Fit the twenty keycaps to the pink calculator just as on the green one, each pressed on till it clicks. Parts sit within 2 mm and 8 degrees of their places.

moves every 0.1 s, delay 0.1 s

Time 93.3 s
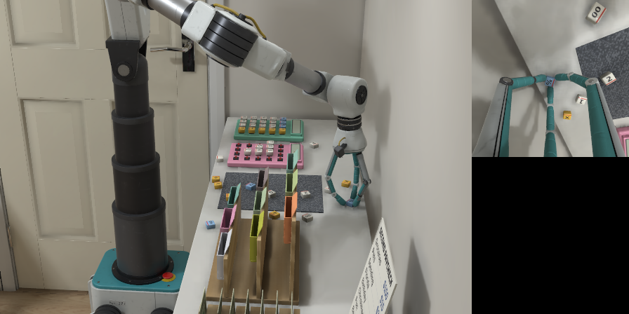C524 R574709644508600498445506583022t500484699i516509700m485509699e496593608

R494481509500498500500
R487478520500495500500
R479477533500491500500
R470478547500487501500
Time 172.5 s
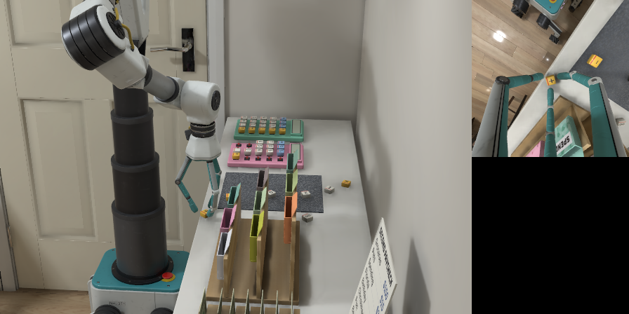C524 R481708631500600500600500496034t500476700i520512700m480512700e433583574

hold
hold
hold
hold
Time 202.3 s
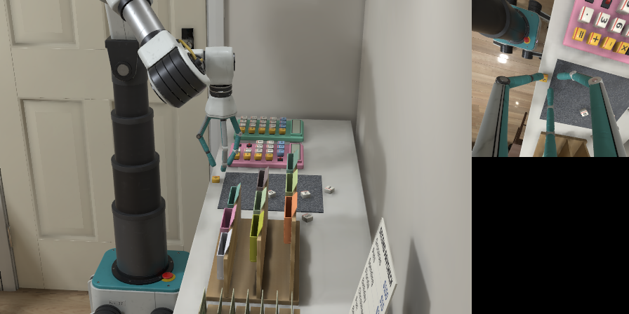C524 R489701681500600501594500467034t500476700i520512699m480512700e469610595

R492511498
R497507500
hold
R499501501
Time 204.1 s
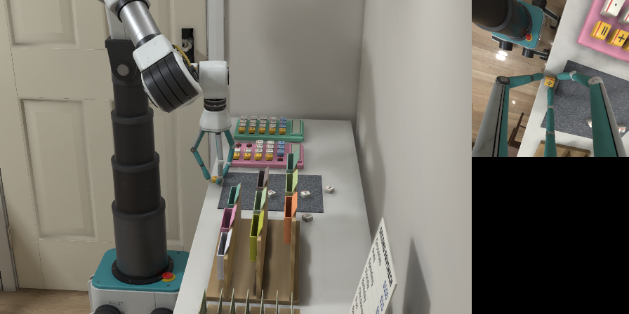C524 R487710680500600501596500471034t500476700i520512699m480512700e466613595

Rt500504500i498499500m503498500
Rt500506500i496498500m505497500
Rt500506500i496498500
Rt500506500i496498501m505497500
Rt500506500i496498501m505497500
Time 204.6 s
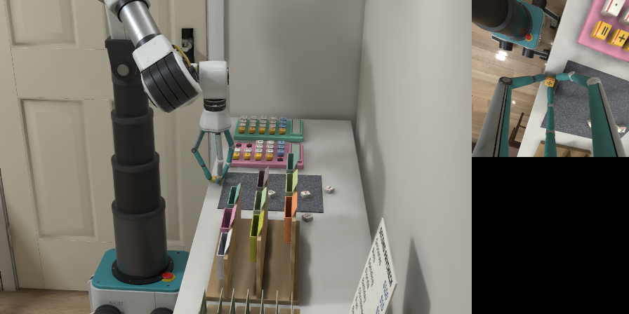C524 R487710680500600501596500471024t500482700i517510699m484509700e466613595

Rt500502499i499499499m502499499
Rt500503498i496497498m504498498
R500497501
R500494501
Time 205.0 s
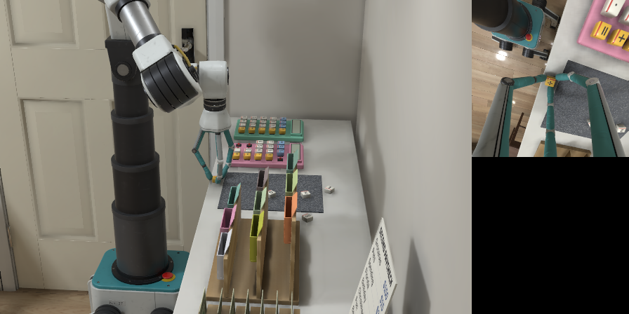C524 R487710680500600501596500471022t500484699i517510700m485509700e466613595

R504486503499497500500i496498499
R510480506499492500500
R523476513500481501500e526485506
R536476519500470501500e538481513
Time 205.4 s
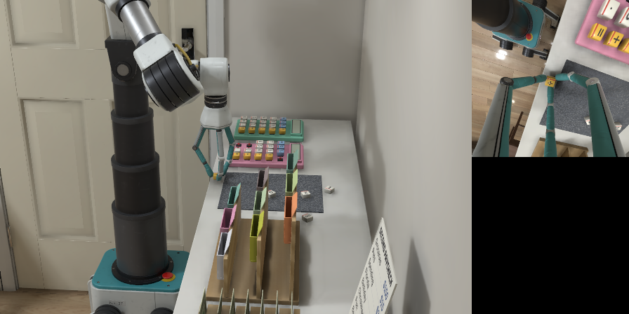C524 R488706681500600500597500476022t500484699i516510700m485509700e469611595

R549477525500459501500e548478520
R556479529500452501500e553476527
R559482532500447500500e554474531
R559485534500444500500
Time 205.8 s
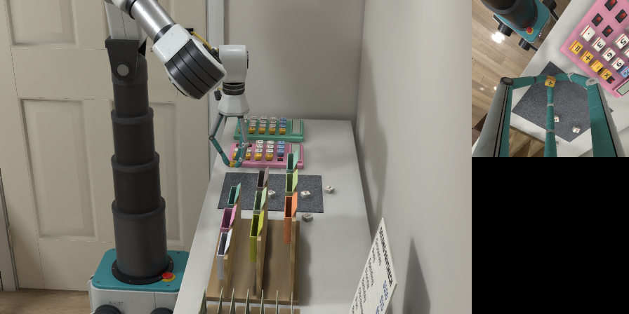C524 R501700687499600500599501511022t500484699i516510700m485509700e481606601

R557489535500442500500
R555493535500442499500
R549497532501446499500
R542501529501452499500
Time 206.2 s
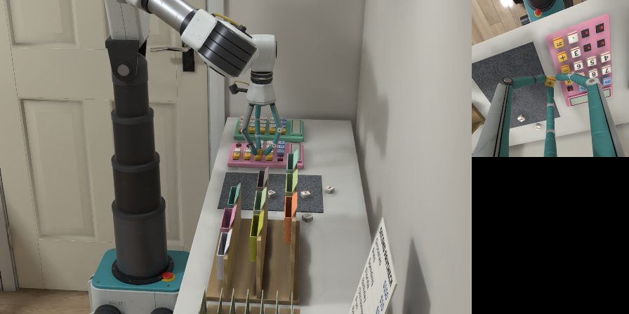C524 R519696697499600500575501566022t500484699i516510700m485509700e497599612

R531506521501464499500e520489525
R520510515500475499500
R510511508
R504509504
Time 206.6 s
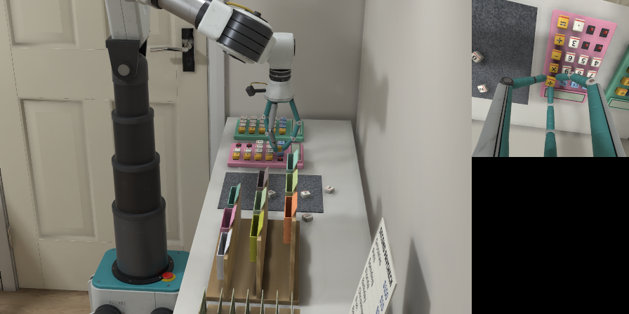C524 R531698704499600500539500592022t500484699i516510700m485509700e505595622

R501506502500498500500
R499503501500499500500
R499501501
R499500501
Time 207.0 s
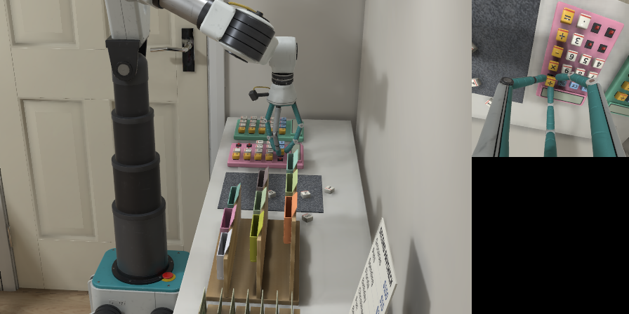C524 R532700705500600500534500594022t500484699i516510700m485509700e506596624

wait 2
R499501500500501500500
R499503499500502500500
R498504499
R498505500
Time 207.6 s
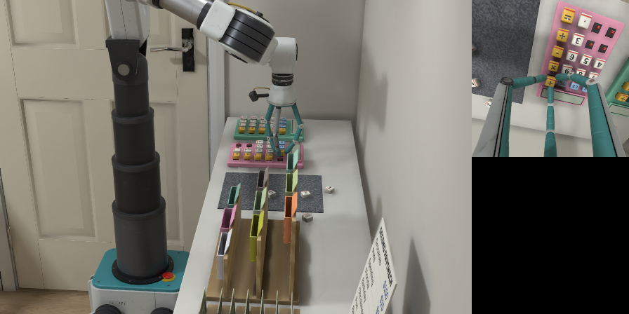C524 R532701705500600500534500594022t500484699i516510700m485509700e505596623

R498505501
R499504501
R499504501
R500503501
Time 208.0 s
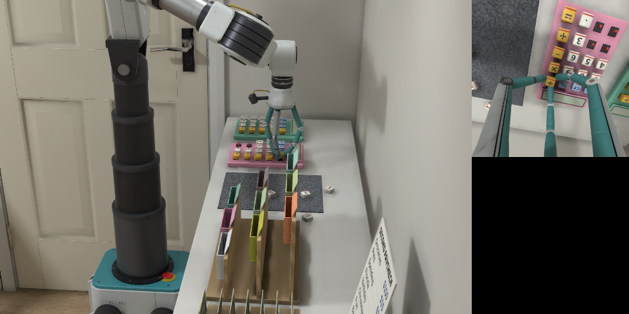C524 R532703705500600500535500593022t500484699i516510700m485509700e505597624

R499503501
hold
hold
hold
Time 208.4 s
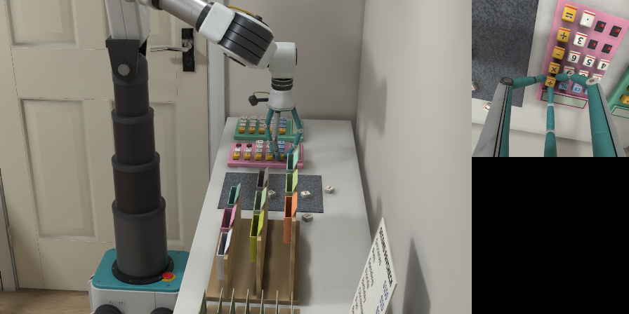C524 R532704705500600500535500594022t500484699i516510700m485509700e505598624

Rt500501500i497498499m503499499
Ri499499500m501500500
Rt500499500i501500500m499500500
Rt500499500i501501500m499501500
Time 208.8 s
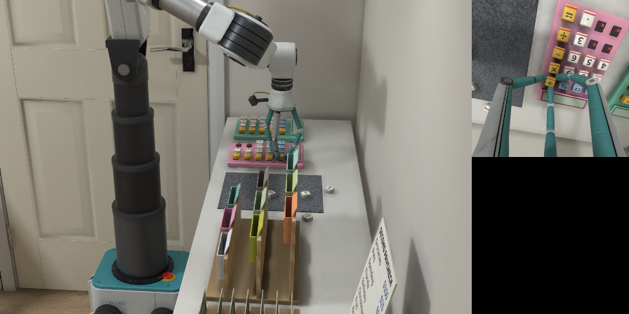C524 R532704705500600500535500594022t500484699i516510700m485509700e505598624

Rt500498500i502501500m498501500
Rt500497500i503502500m498501500
Ri504502500m498501500
hold
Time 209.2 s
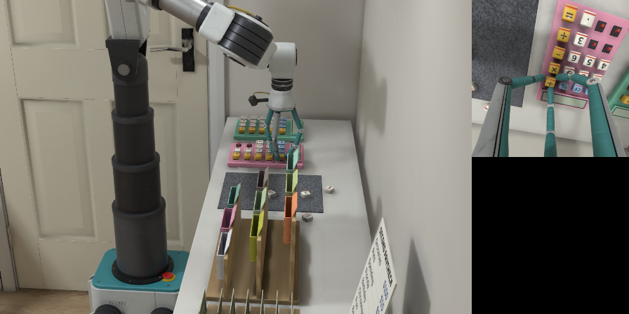C524 R532704705500600500535500594026t500481699i517510699m483511700e505598624

Ri505503501
R499495501
R499491501
R500488501i506503502
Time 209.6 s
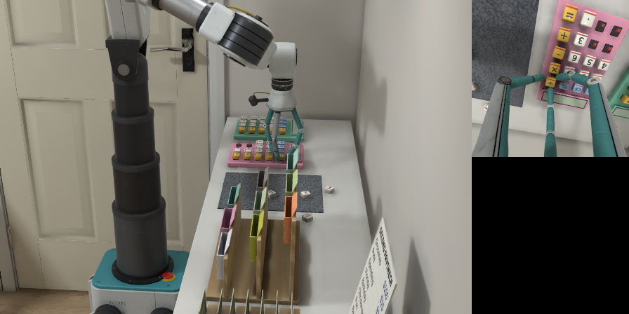C524 R532704704500600500535500593028t500480699i518511699m482511700e505598624

R502487499i505503501
R506490494t500499500i499499500
R509494490i496497499
R509498489t500499500
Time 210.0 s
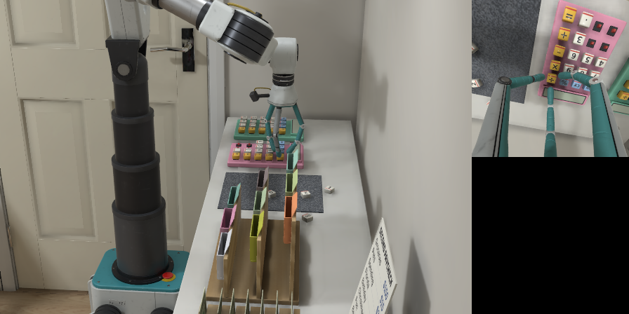C524 R533700704500600500535500594032t500480699i522513700m482511700e505596623

R507503492
R504509496
R501515499
R500518500
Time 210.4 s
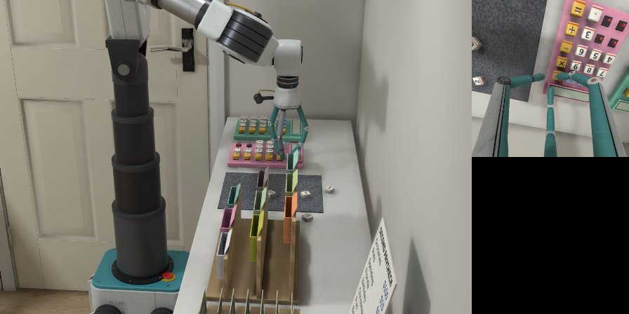C524 R535702701500600501535499594029t500479699i519510698m482511700e504596621

R499521499
R499520498i500503503
R499518496498501499500
Ri502506508
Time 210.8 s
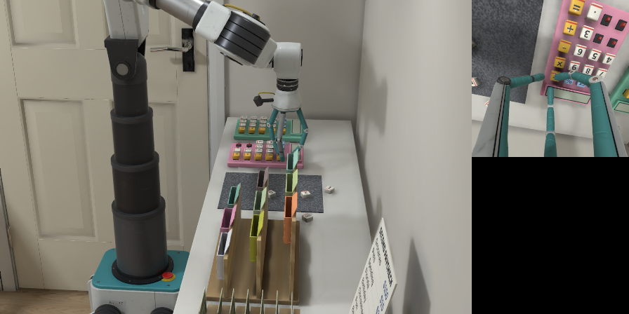C524 R535703702499600502535498594027t500479699i517506693m482511700e504597622

Ri503508509
Ri503509510
Ri504510511
R501515495t500498500i507512511m498501500
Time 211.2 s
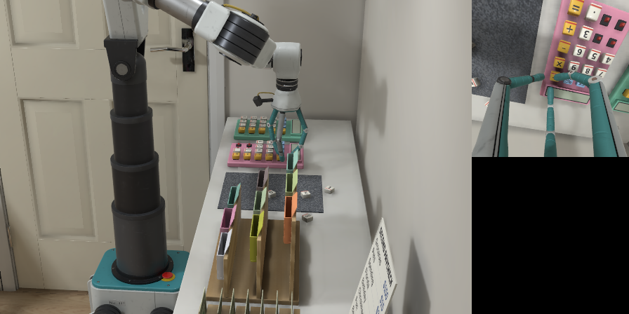C524 R535703702500600502535498594027t500479699i516506694m482511700e504597622

R501508495i508513511
R501499494t500498500i507514510
R502490488i507514508e499489491
R503483480498502499500i506513505
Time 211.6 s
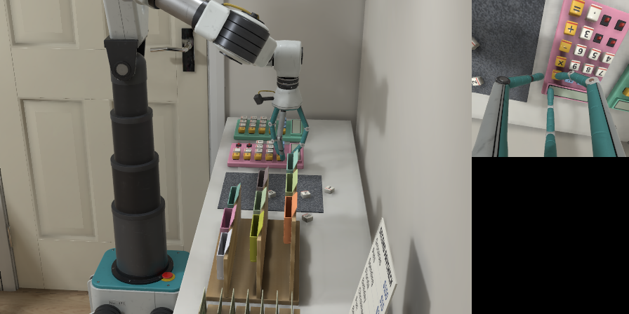C524 R535701701500600502536499593032t500477700i519510701m480512700e504596621

R507481466498504499500
R510480452499506499500i500499498
R512486439499507500500i497493496
R515493431500508500500i497492496e472483458
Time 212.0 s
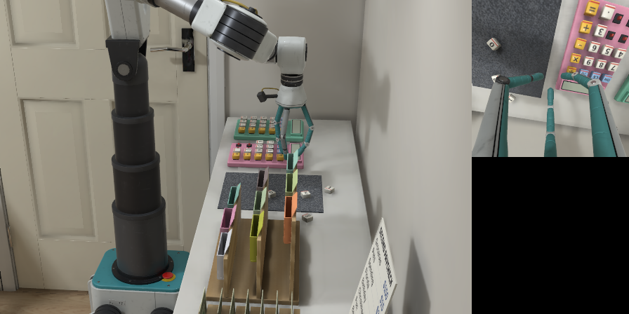C524 R538697690500600500539500592038t500477700i523519704m480512700e501592614

R516501428500508500500i498495497e471486461
R516507429500508500500e472490466
R513513437499507500500e476496474
R511515447499506500500e482498482
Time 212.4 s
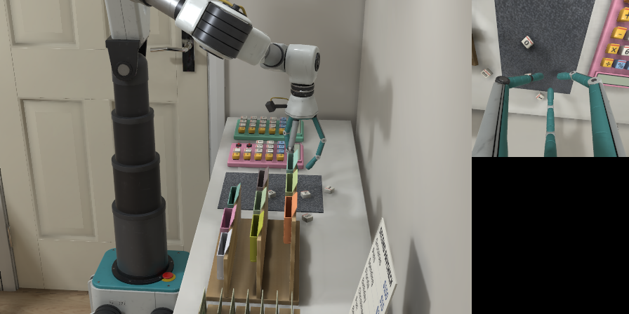C524 R543697667500600501547499588034t500477700i520512700m480512700e493587602

R508517463e488503490
R505516478
R502513490
R500509496
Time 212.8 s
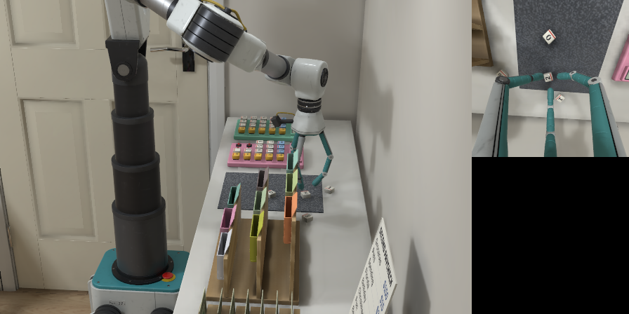C524 R546703655500600500551500586034t500477700i520512700m480512700e488588598

hold
hold
R499500501
hold
hold
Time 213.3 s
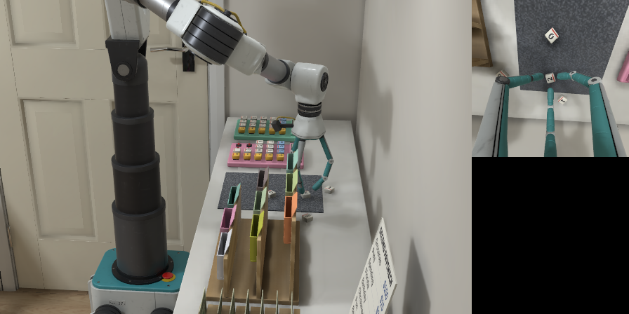C524 R546704655500600500551500586034t500477700i520512700m480512700e488589598

R499501501
R498503501
R498506501
R498508500
R499509500
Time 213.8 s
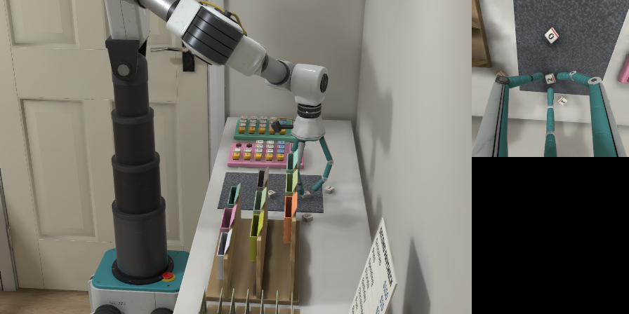C524 R546705655500600500551500586034t500477700i520512700m480512700e488589598

R499508501
R499506501
hold
R499501501
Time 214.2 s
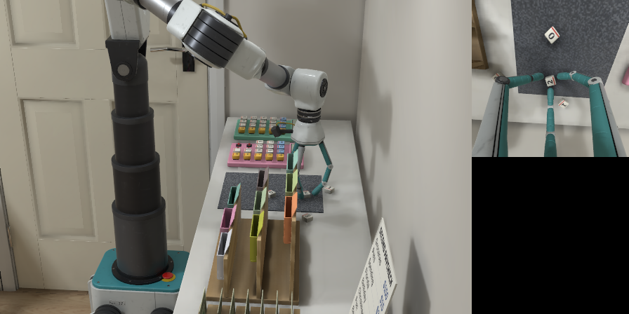C524 R546708655500600500551500586034t500477700i520512700m480512700e488591599

hold
hold
Rt500503500i497498500m503498500
Rt500505500i495497500m505497500
Rt500505500m505497500
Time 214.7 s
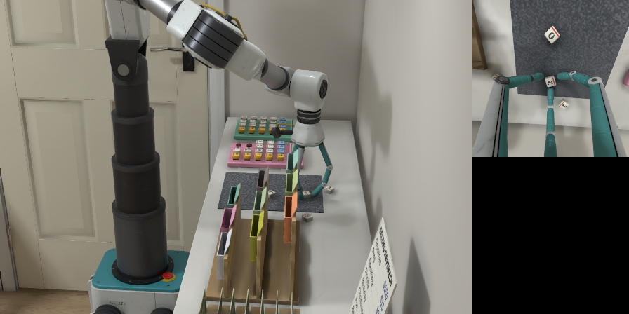C524 R546709655500600500551500586032t500477700i519512700m481512700e488591599

Rt500505500i495497500m505497500
Rt500505500i495497500m505497500
Rt500501499i499499499m502498499
Rt500503499i497498498m504497498
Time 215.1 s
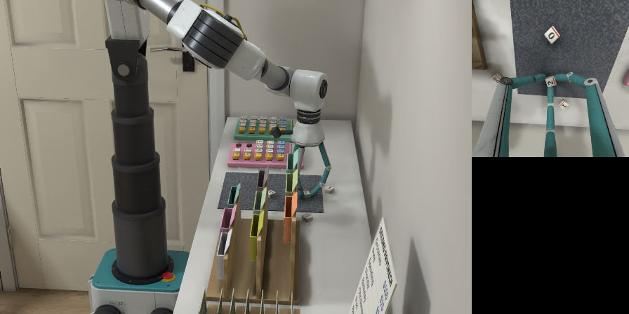C524 R546709655500600500551500586022t500482700i515509700m485509701e488591599

R499497501
R499493502500499500500
R497486506500497499500
R493479512500494499500
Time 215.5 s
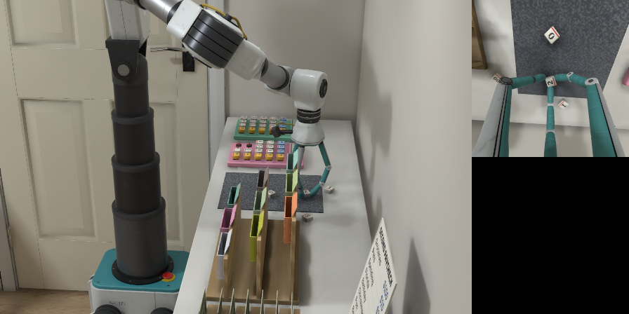C524 R545707655500600500550500587022t500482700i515509699m485509700e488590599

R485476526500487500500
R478475541500479500500e508490504
R470477556500472500500e515493512
R465479566500467500500e520495518
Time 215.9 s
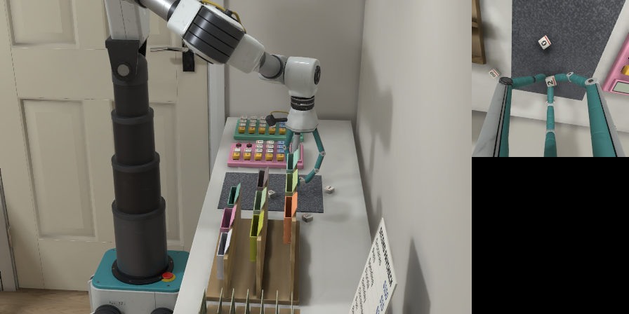C524 R541701663500600500537500593022t500482700i515509699m485509700e488588598

R462482572500463500500e525498525
R460485573500462501500
R459489574499461501500
R459492574500462500500
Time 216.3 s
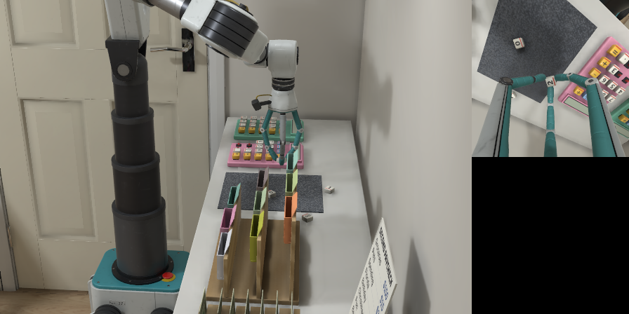C524 R530696685500600500499500600022t500482700i515509699m485509700e496587606

R459497575500462500500
R460501573500462500500
R463504568500465500500e527509555
R468506559500470500500
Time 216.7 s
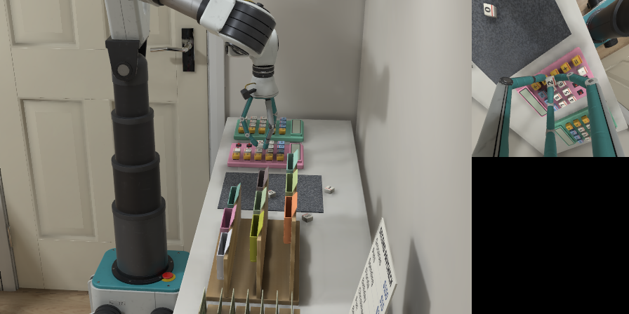C524 R518695708500600500459500591022t500482700i515509699m485509700e506590621

R476509544500477500500
R483511530501485500500
R490512516501491500500
R495510508500496500500
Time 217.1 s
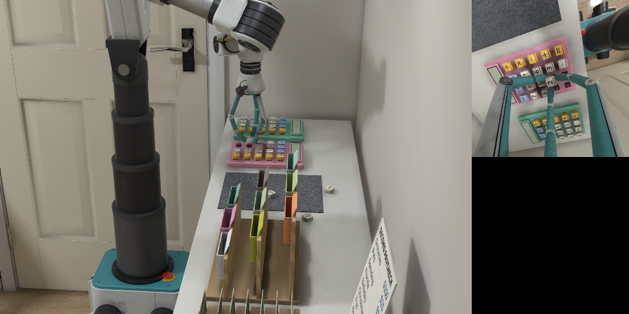C524 R510699722500600500437500578022t500482700i515509699m485509700e512594636

R498507503
hold
hold
hold
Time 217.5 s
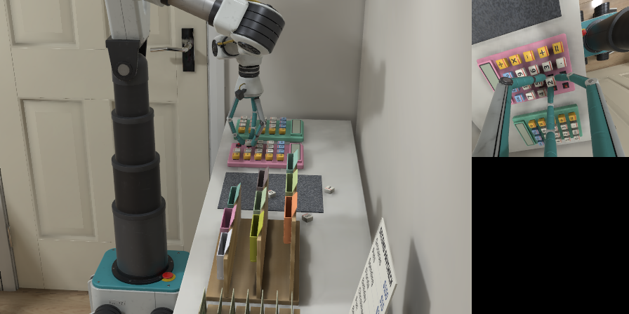C524 R510701722500600500436501577022t500482700i515509699m485509700e512595638

hold
R499501501
R499503501
R499504501
R499505501
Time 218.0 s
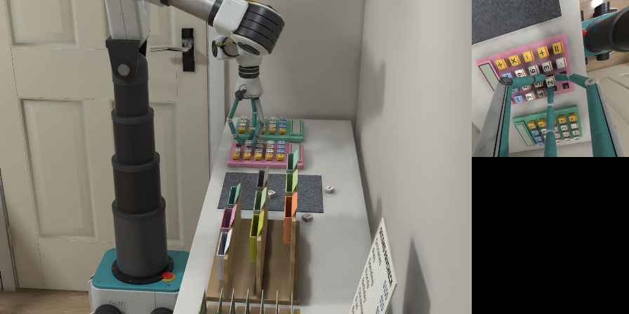C524 R510702722500600500436501577022t500482700i515509699m485509700e512596638

R499505500
R499505500
R499504500
R499503501i498498500m503496499
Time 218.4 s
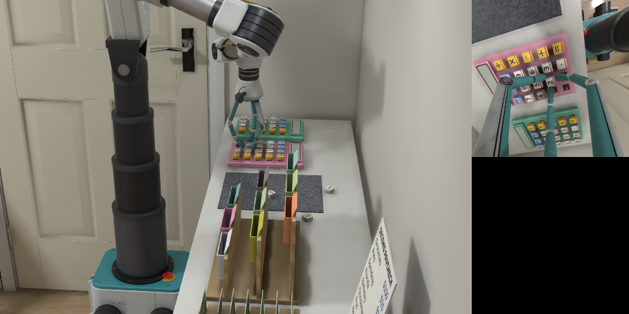C524 R510703722500600500436501577022t500482700i515509699m485509700e512597638

R499503501
hold
R499501501
hold
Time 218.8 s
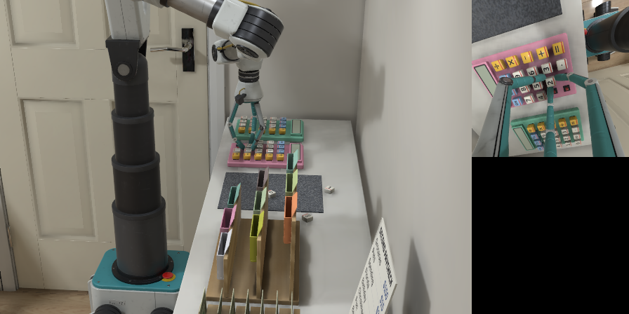C524 R510704722500600500436501577022t500482700i515509700m485508700e511597638

hold
Rt500502499i499499499m502499499
Rt500501500i500501500m500501500
Rt500499500i501501500m499500500
Rt500498500i502501500m498500500
Rt500497500i502501500m498501500
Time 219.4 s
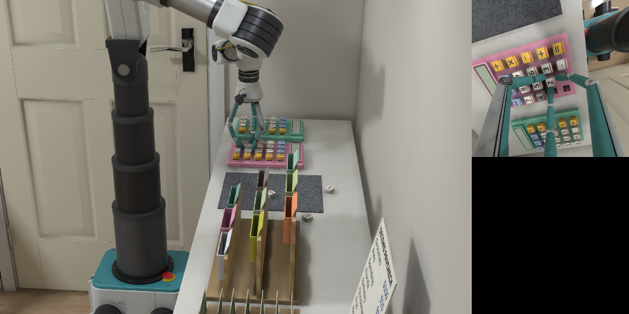C524 R510704722500600500436501577024t500481700i516510700m484509700e511597638

Rt500497500i502501500m498501500
Rt500497500
Rt500497500
R500497501t500496501
R500493501
R499489501t500496501
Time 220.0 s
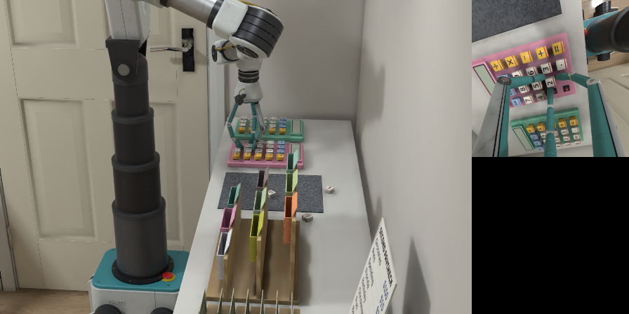C524 R510704722500600500436500577028t500480699i518511700m482510700e511597638

R498487502t500496501
R495489505t500501500i501500500m499500500
R491492510t500503500m500500499
R489496513
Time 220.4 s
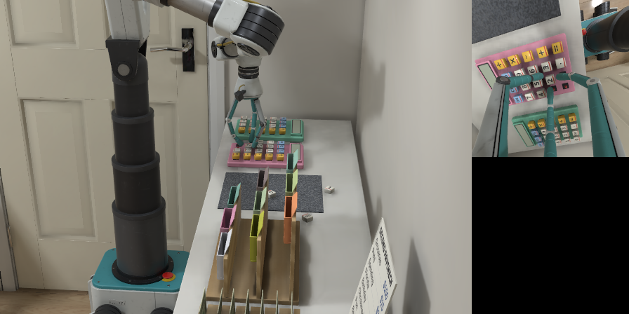C524 R509701723501600500436501577030t500477700i518511700m481510700e512596638

R490500512501500500500i499500500
R493506509t500501499
R495513505
R497518503
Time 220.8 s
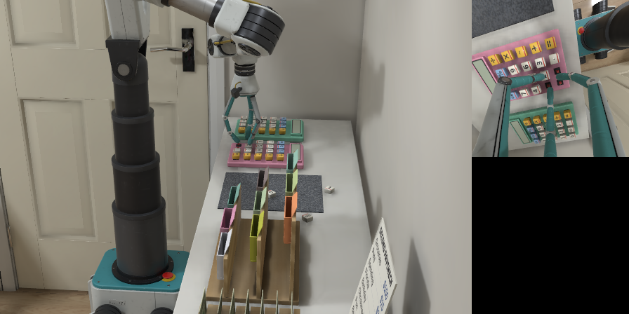C524 R507701726501600500436500577028t500479700i518511700m482510699e512597640

R498520502
R498521502500500501500
R498520502t500499503
hold
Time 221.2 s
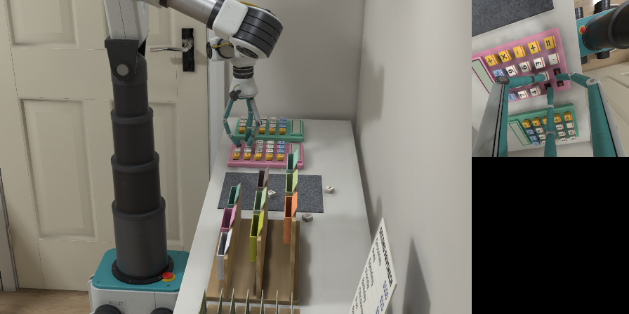C524 R507703726502600499436502577027t500481696i517511700m482510699e512599642

Rt500497505
Rt500496506
Rt500495506
Rt500495506
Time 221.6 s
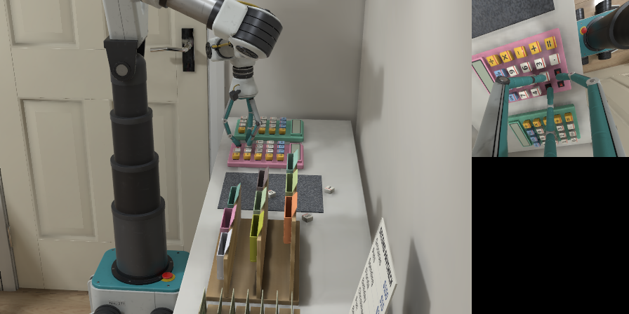C524 R507703726503600498436503577026t500483697i517511700m482510699e512599643

R497514503t500492506i503501500m498502501
R497506503t500491505m498502500
R501496499503501503500m498501500
R507486491503505503500t500492504e498486478
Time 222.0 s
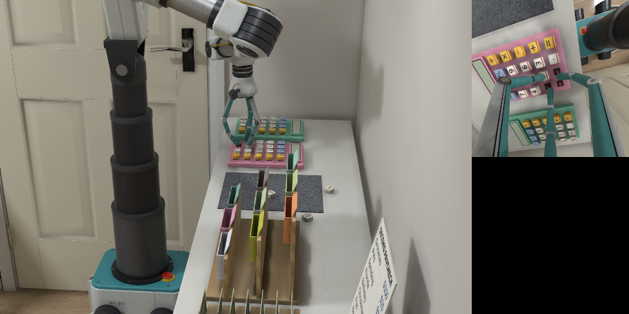C524 R507702726503600498436503577030t500480699i520511700m481512700e513599643

R518479479502511502500
R529476466502517501500t500496500
R538479455501523500500t500503497
R545483448501527500500t500504497
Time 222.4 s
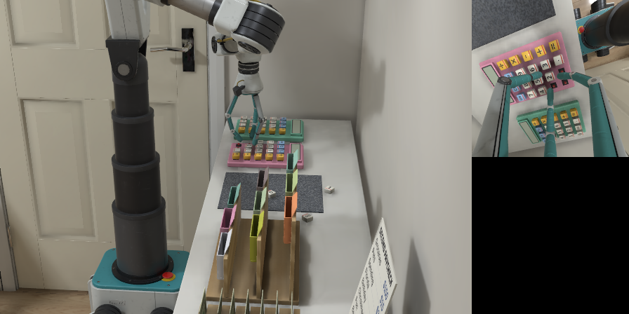C524 R512697720500600500446500584037t500472702i520512700m480512699e511593632

R549488444500530500500
R551491443500530500500t500501499
R551495443500531500500
R551499443500531500500e482491468
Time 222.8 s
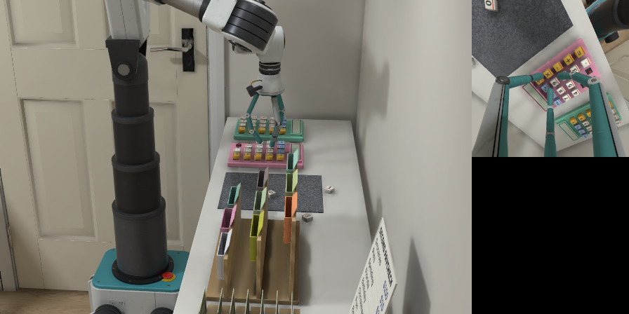C524 R526693705500600501471500596034t500476700i520512700m480512699e506589621

R551503442500531500500e484492473
R551507442499531500500
R551510443499530500500
R550513444499530500500
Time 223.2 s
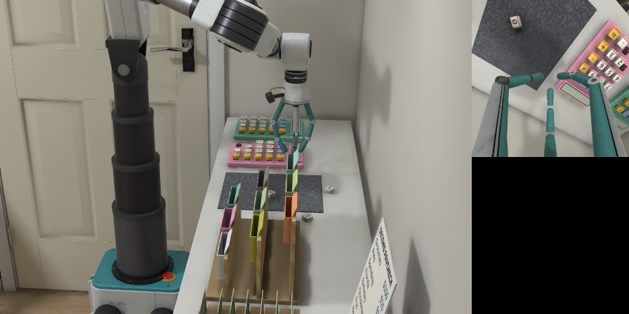C524 R542694686500600501504499600034t500476699i520512700m480512699e501586612

R546516449500528499500
R540517455500525499500
R531518464500519499500
R521517476500513499500
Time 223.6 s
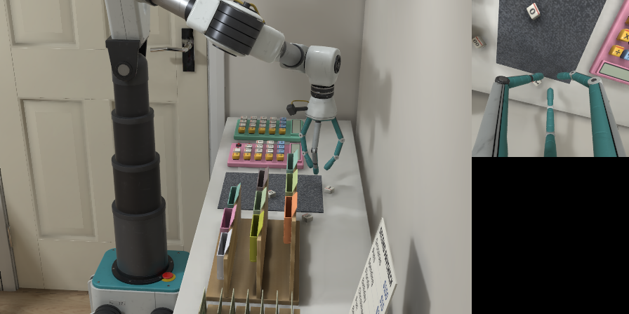C524 R557699669500600501534500594034t500476699i520512700m480512699e499588609

R511516487
R505511495
R502506499
hold
